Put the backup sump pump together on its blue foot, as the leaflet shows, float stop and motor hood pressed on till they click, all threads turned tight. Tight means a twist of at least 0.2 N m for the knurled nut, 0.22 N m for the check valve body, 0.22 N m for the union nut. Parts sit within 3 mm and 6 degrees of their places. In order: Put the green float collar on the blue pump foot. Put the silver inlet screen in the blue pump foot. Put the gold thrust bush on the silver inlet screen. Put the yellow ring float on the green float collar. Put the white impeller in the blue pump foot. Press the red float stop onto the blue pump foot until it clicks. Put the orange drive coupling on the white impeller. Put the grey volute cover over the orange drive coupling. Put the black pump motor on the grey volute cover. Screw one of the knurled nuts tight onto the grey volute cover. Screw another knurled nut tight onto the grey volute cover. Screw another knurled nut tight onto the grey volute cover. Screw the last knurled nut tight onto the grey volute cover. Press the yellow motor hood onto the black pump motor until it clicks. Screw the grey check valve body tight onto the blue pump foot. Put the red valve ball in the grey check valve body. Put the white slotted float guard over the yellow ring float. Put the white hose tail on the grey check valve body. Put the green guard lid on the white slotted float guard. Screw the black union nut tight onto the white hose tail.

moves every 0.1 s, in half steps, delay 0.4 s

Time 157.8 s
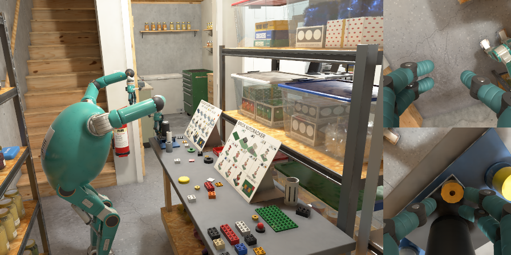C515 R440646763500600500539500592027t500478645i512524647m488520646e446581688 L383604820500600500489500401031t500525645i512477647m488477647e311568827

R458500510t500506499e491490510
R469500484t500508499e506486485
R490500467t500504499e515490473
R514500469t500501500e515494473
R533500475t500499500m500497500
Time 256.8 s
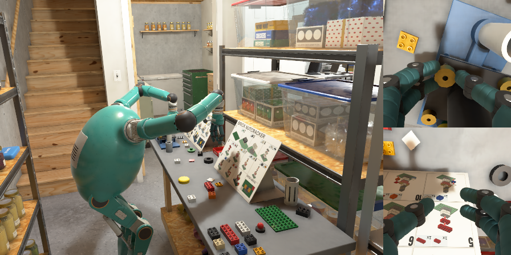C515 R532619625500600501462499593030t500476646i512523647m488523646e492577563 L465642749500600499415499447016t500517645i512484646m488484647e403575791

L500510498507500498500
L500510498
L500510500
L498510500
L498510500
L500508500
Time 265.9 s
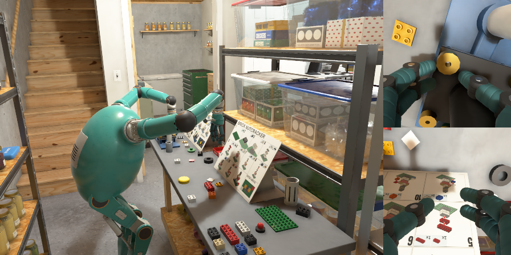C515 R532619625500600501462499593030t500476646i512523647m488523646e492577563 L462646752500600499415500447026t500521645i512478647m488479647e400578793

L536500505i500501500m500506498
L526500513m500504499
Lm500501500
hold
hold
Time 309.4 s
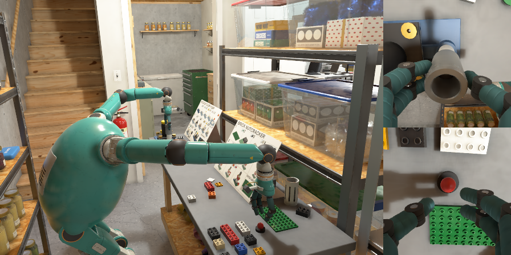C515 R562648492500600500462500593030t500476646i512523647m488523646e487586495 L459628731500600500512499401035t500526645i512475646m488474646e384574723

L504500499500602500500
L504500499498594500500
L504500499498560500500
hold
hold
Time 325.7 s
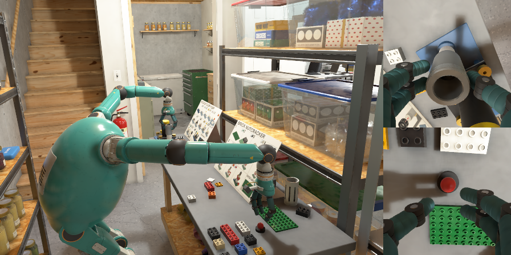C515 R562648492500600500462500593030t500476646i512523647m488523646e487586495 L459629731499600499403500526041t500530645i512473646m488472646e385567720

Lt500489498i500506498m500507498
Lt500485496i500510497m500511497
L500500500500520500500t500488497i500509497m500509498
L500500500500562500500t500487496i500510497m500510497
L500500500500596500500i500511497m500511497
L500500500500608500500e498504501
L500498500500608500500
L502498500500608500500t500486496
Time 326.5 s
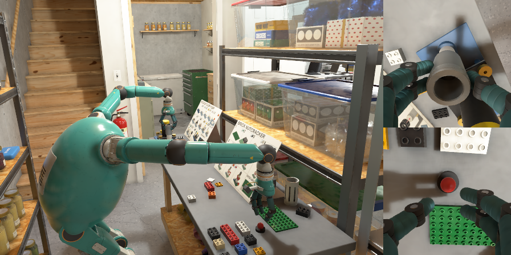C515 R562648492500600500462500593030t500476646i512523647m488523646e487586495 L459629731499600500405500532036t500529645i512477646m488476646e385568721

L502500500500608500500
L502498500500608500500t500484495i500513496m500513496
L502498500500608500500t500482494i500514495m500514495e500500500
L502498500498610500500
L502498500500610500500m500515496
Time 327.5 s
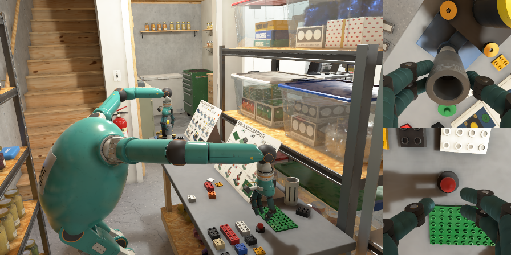C515 R562648492500600500462500593030t500476646i512523647m488523646e487586495 L459629731500600501567500574035t500528645i512477646m488476646e384571722

L502496499500608498500
L502496499500610498500e500498500
L502496499500610500500
L503496497500608500500
L502496499498608500500
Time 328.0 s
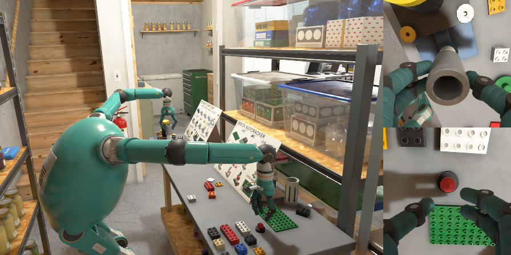C515 R562648492500600500462500593030t500476646i512523647m488523646e487586495 L459629731500600500599500483035t500528645i512476646m488475646e384574723

L502496499498610500500
L500496498500608500500
L500496498500608500500e500500500
L500496498498610500500
L500496498498608500500
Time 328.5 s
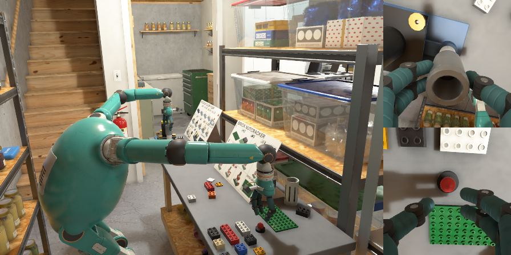C515 R562648492500600500462500593030t500476646i512523647m488523646e487586495 L459630731501600500537500407035t500528645i512476646m488475647e384575723

L500496498500608500500
L500496498500608500500e504498499
L500496498500588500500
L500496498500546500500
hold
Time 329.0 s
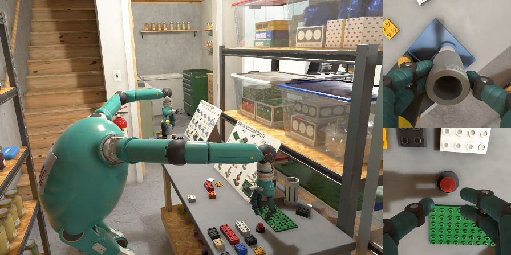C515 R562648492500600500462500593030t500476646i512523647m488523646e487586495 L459630731501600499440500420035t500528645i512477646m488476647e384577724

hold
hold
hold
Lt500490498i500508498m500509498
Lt500499500i500501500m500501500
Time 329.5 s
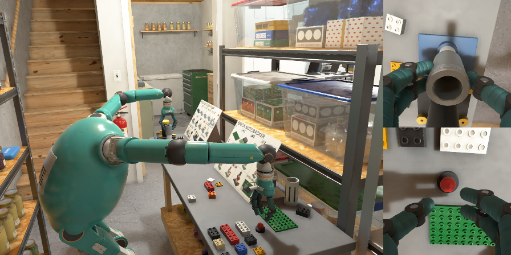C515 R562648492500600500462500593030t500476646i512523647m488523646e487586495 L459630731500600500405500469035t500528645i512477646m488476647e384577724

Lt500501500i500499500m500499500
Lt500502500i500497500m500497500
L500498500t500503500i500496500m500496500
Lt500503500i500496500
hold
Lt500501500i500496500m500496500
Li500496500
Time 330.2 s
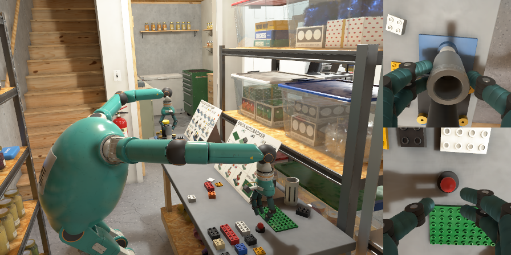C515 R562648492500600500462500593030t500476646i512523647m488523646e487586495 L459629731500600500405500468040t500531645i512475646m488473647e384577724

hold
L500500500500480500500
L500500500500438500500
L500500500500406500500
L500500500500394500500
L500500500500392500500
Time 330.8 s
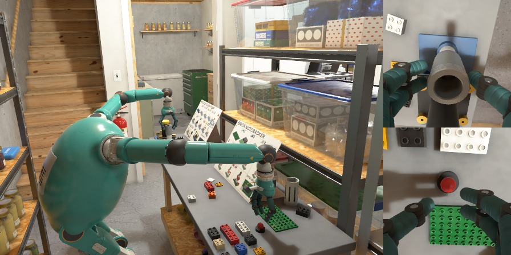C515 R562648492500600500462500593030t500476646i512523647m488523646e487586495 L459629731500600500405500468048t500533645i512469647m488468647e385577724

L500500500500392500500e497490497
L500500500500392500500
L498498500500392500500
L500498500500392500500
L500500500502392500500e499492498
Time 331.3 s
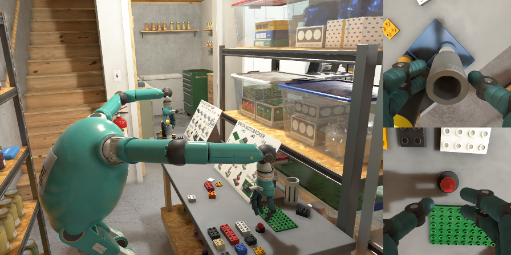C515 R562648492500600500462500593030t500476646i512523647m488523646e487586495 L459629731500600499458500409048t500533645i512468647m488468647e384577724

L500500500502390500500
L500500500500392500500
L500500500500392500500e497492497
L500500500500392500500
L500500500502392500500
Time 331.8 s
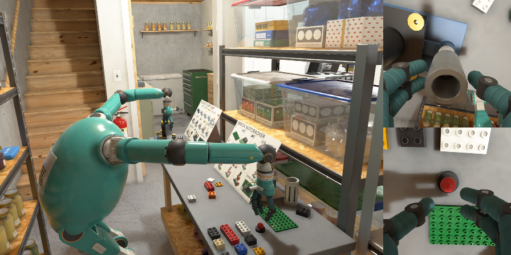C515 R562648492500600500462500593030t500476646i512523647m488523646e487586495 L459629731501600500555499416048t500533645i512468647m488468647e384575723

L500500500502392500500
L500500500500392500500e501490496
L500500500500392498500
L500500500500392500500
L500500500500392500500
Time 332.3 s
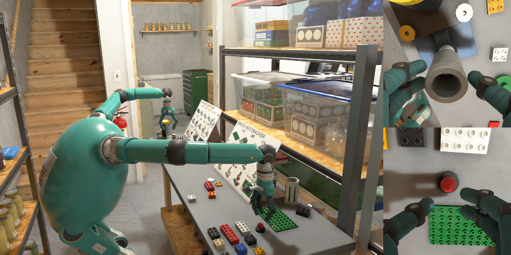C515 R562648492500600500462500593030t500476646i512523647m488523646e487586495 L459629731500600500600500503048t500533645i512468647m488468647e384573723

L500500500500392500500e503490497
L500500500500392500500
L500500500500392500500
L500502500500392500500
L500500500500392500500e503488495
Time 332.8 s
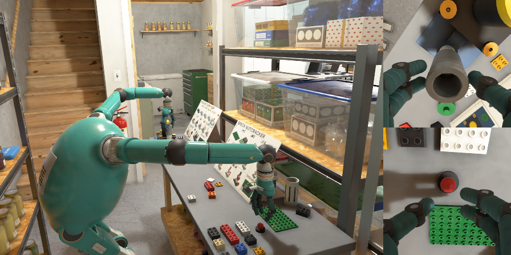C515 R562648492500600500462500593030t500476646i512523647m488523646e487586495 L459629731500600500550500587048t500533645i512468647m488468647e384571722

L500500500500392500500
L500498500500390500500
L500498500500392500500
L500502500500412500500
L500504500500454500500
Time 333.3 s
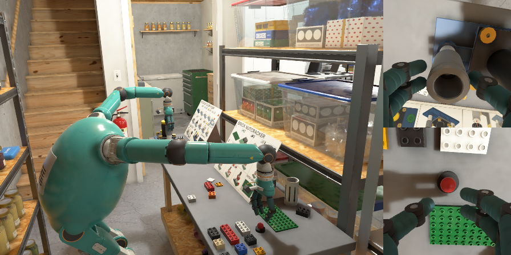C515 R562648492500600500462500593030t500476646i512523647m488523646e487586495 L459629731500600500453500588048t500533645i512468647m488468647e385569721

hold
hold
hold
Lt500495500i500505500m500506500
hold
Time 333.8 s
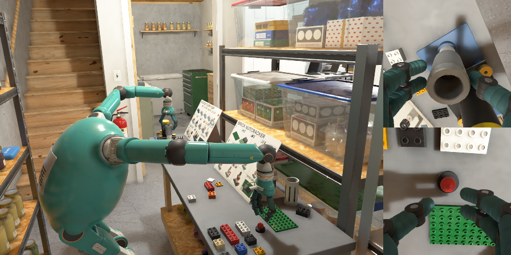C515 R562648492500600500462500593030t500476646i512523647m488523646e487586495 L459629731500600499403500526048t500533645i512468647m488468647e385568721

Li500505500
Lt500501500i500505500m500506500
Li500505500m500506500
Li500505500m500502500
Li500505500m500500499
Lt500497500i500502500m500504499
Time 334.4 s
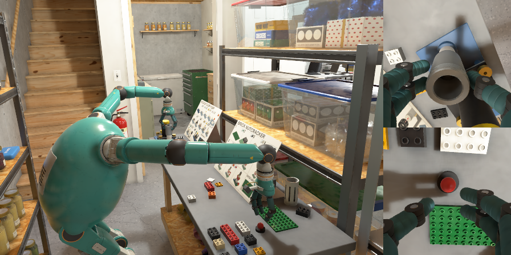C515 R562648492500600500462500593030t500476646i512523647m488523646e487586495 L459630731500600499403500526041t500530645i512472647m488473647e385568721

Lt500489498i500507498m500510498
Lt500485496i500510496m500513496
L500500500500520500500
L500500500500564500500t500486496i500511497m500513496
L500500500500596500500t500485496e500500500
L500500500500606500500i500511497
L500500500500608500500
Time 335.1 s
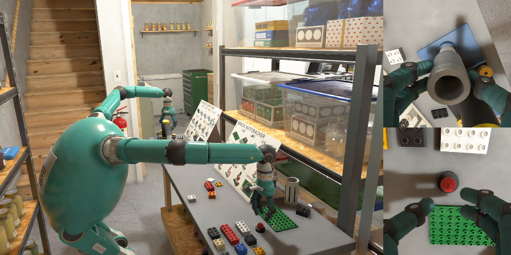C515 R562648492500600500462500593030t500476646i512523647m488523646e487586495 L459629731500600499403500526036t500530645i512477647m488476647e385568721

L500500502500608500500
L501500502500608500500
L501500502500610500500t500482495i500514496m500515496
L501500502500608500500t500480494i500515495m500517495e498504501
L502498500500608500500
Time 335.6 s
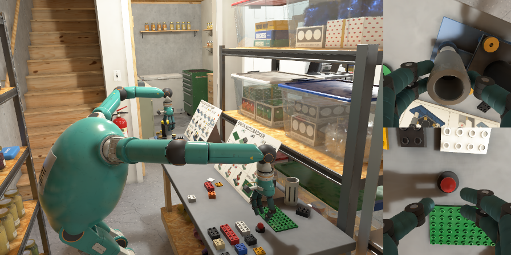C515 R562648492500600500462500593030t500476646i512523647m488523646e487586495 L459630731500600500453500588036t500530645i512477646m488477646e385569721

L504498501500608500500i500516495
L504500501500608500500
L504498499500610498500e500504502
L504498499499610498500
L504498499498608500500
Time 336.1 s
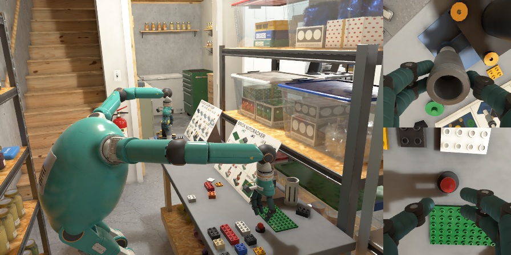C515 R562648492500600500462500593030t500476646i512523647m488523646e487586495 L459630731500600500550500586035t500529645i512477646m488476647e384571722

L504498499500608500500e500502500
L505498497500610500500
L503498497500610500500
L503498497498608500500
L503498497498608500500e502502500
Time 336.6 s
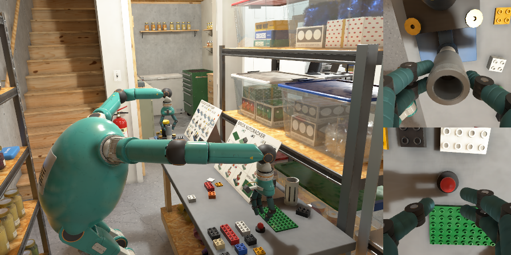C515 R562648492500600500462500593030t500476646i512523647m488523646e487586495 L459630731500600500600500503035t500529645i512477647m488476647e384573723

L503498497498610500500
L503498497500608498500
L503498497500608498500
L501498496498610500500
L501498496498610501500e504500499
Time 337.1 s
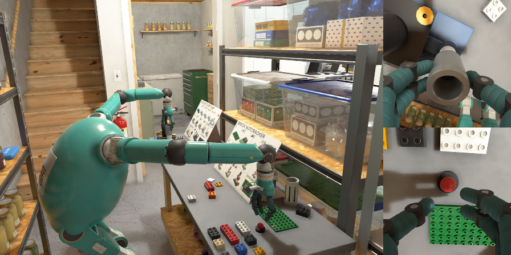C515 R562648492500600500462500593030t500476646i512523647m488523646e487586495 L459630731500600500554500416035t500529645i512477647m488476647e384575723

L500498498500608502500
L500496498500608500500
L501496496498610500500
L503498495498590500500
L501498494500548500500
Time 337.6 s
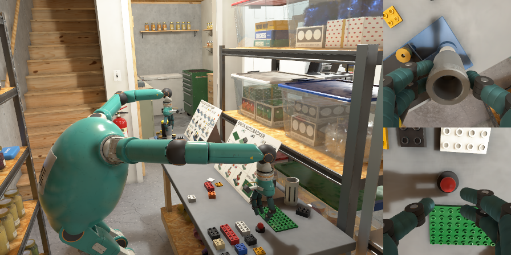C515 R562648492500600500462500593030t500476646i512523647m488523646e487586495 L459630731501600499457500410035t500529645i512477647m488476647e384576724

Li500519494m500512496
hold
hold
R493506494
R488514491
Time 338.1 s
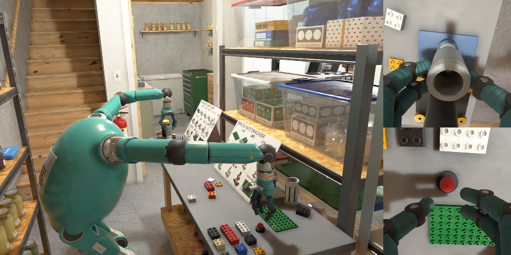C515 R562648492500600500462500593030t500476646i512523647m488523646e487586495 L459630732500600500406500467033t500528645i512475647m488481646e384578724

R488526491
R493536496
R499536498
R500530498
R500522498
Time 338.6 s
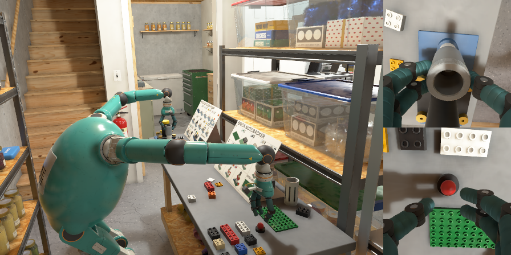C515 R561649491500600500462500593030t500476646i512523647m488523646e486586494 L459630732500600500405500468033t500528645i512475647m488481646e384578724

R499516498
hold
R500502498
hold
hold
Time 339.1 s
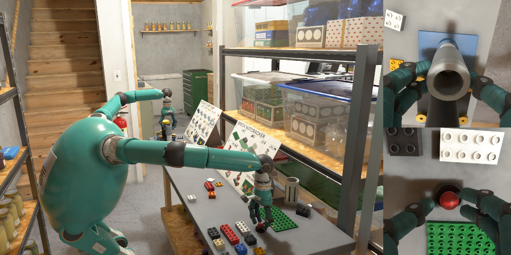C515 R560657491500600500462500593030t500476646i512523647m488523646e486588493 L459630732500600500405500468033t500528645i512475647m488481646e384578724

hold
hold
R500502498
R499502496
R499502496
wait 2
L500498498500500500500i500520493m500510497
hold
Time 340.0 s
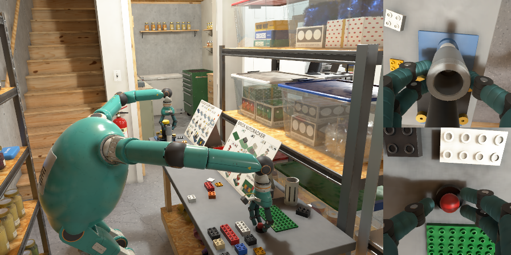C515 R560658491500600500462500592030t500476646i512523647m488523646e486588493 L459630732500600500405500468033t500528645i512475647m488481646e384578724

hold
hold
L500500500500500500500
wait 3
Rt500505500i500494500m500496500 Lt500487496i500514495m500506498
Lt500496499i500504499m500502499
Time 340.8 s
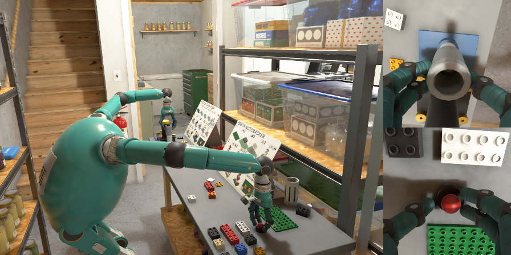C515 R560658490500600500462500592030t500476646i512523647m488523646e486588493 L459630732500600500406500467033t500528645i512476647m488481646e384578724

Rt500505500i500494500m500496500 Lt500501500i500499500m500499500
Rt500505500i500494500m500496500 Lt500502500i500498500m500498500
Rt500505500i500494500m500496500 Lt500503500i500497500m500497500
Rt500505500i500494500m500496500 Lt500504500i500495500m500495500
Rt500502499i500498499m500499500 Lt500506500i500494500m500487500
Rt500505498i500496498m500497499 Lt500503500i500496500m500490500
Rt500508496i500493497m500495498 Lt500500501
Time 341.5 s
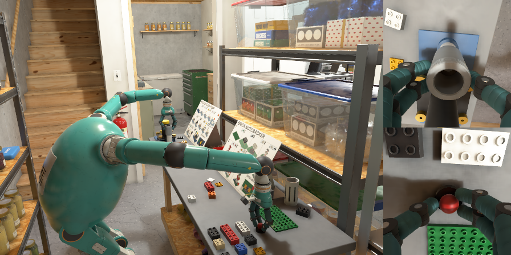C515 R560658490500600500462500592019t500482646i512517647m488519646e486588493 L459630733500600500406500467037t500530645i512474647m488479647e384578724

Rt500510496m500494498 Lt500498500
R500498502i500492497m500493498 L500496498
R499484506 L501482494498504500500
R494470515 L500464485
R483462541 L489444479
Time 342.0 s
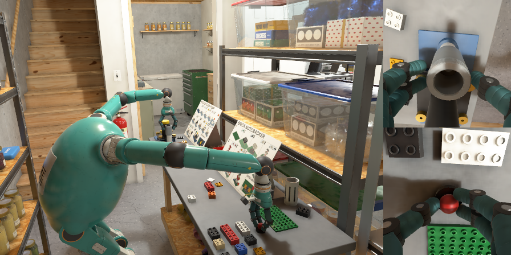C515 R560658490500600500462500592016t500483646i512515647m488517647e486588493 L459630732500600500406500467050t500535645i512468647m488468647e384578724

R473464567 L475432469
R463470588 L456438454
R459478597 L441450440500500502500
R458480599 L433460431
R460480599501502502500 L432468427
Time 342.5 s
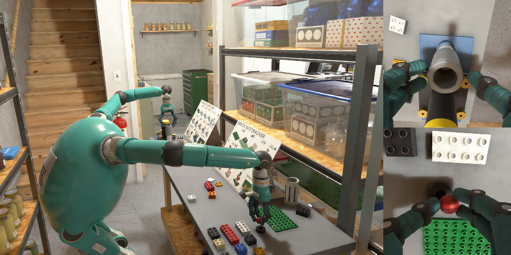C515 R558653495500600500462500592015t500484645i512515647m488517647e484585492 L458623730500600500405500469048t500533645i512468647m488468647e384576724

R460482599 L430472427e447484497
R460482599 L434474428e452486496
R460480599 L440478435e462492496
R458482599 L449484448498500501500e470494497
R460482599 L464490462
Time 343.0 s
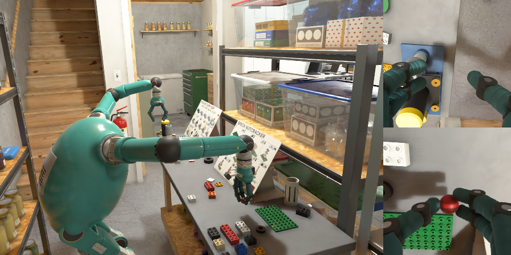C515 R548646520501600500463500593015t500484645i512515647m488517647e480581489 L442609713500600500405500469048t500533645i512468647m488468647e371571724

R460482599 L479494476
R460482599e533502539 L490498489
R461482597e534496546
R461482597
R458482599500502502500
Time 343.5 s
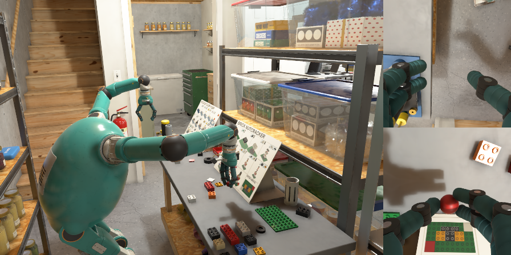C515 R536641547500600500463500593015t500484645i512515647m488517647e485581494 L428604698500600500405500469048t500533645i512468647m488468647e361569723

R458480599
R461482597500500500500
R461482597
R460480599
R461482597e524490586
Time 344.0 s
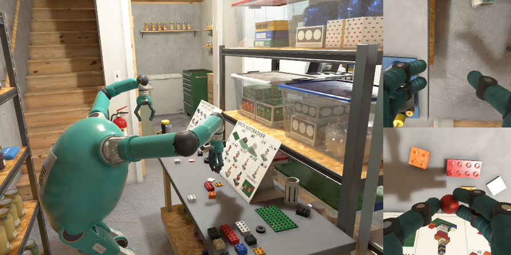C515 R525636575500600500464500593015t500484645i512515647m488517647e494582507 L426604696500600500405500469048t500533645i512468647m488468647e360569723

R461482597
R460482599
R460482599
R461480597500502500500
R461482597e493484599
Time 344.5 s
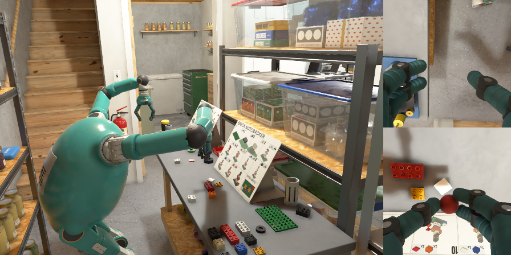C515 R514631601500600500464500593015t500484645i512515647m488517647e503581528 L426604696500600499405500469048t500533645i512468647m488468647e360569723

R460482599
R460482599
R460482599
R463482596
R466484584e460486583 Le500502500
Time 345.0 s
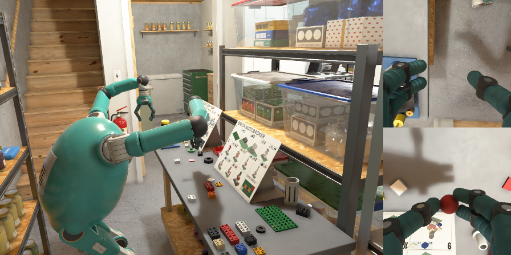C515 R503626629500600500465500594015t500484645i512515647m488517647e503579555 L426604696500600499405500469048t500533645i512468647m488468647e360568723

R472486571
R481490551
R488494532
R494498515
R497498505500500498500m500492497
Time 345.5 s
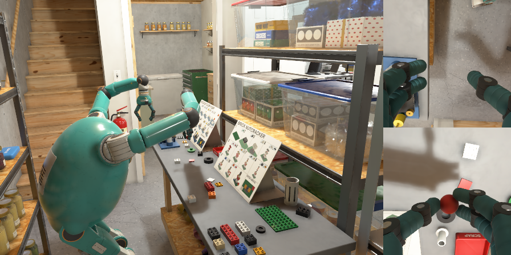C515 R492621655499600500465500594015t500484645i512515647m488517647e495576581 L426604696500600499405500469048t500533645i512468647m488468647e360568723

R500500500
hold
hold
B503504503
B509511509
